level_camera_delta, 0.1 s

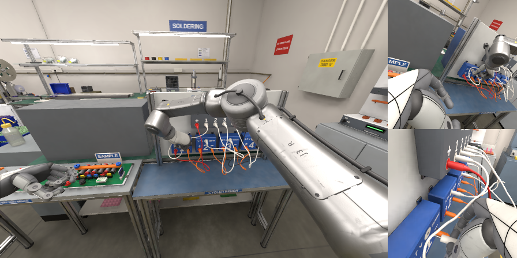R -65 392 575, -13 90 41, 99 10 9, 0, tips 18 42 121, 19 63 123, 7 49 68, -11 47 60. L -366 317 266, 88 47 -4, 0 -9 -100, 11, tips 17 -31 122, 18 -70 123, 7 -47 80, -11 -43 71. Base. Camera 1339, 0 44 90, 100 0 0

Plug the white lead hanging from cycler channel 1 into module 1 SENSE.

R500501502500502500501t504531484i507471480m500500500r500500500 L500500500500500500499t500500500i500500500m500500500r500500500 B500500500
